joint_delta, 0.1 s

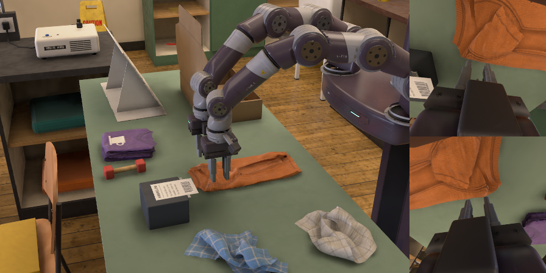R joints -13 60 9 62 0 49 -76, 571 -71 58, -1 0 -100, 100 -1 -1, 29. L joints -13 59 14 60 0 49 -76, 569 71 54, -1 1 -100, -100 -1 1, 29. Torso joints 732. Base. Camera 925 1226 815, -23 -85 -47, -96 27 -1

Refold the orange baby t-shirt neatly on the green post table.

R500504499496500502500500 L500504498496500503500500 B503500500
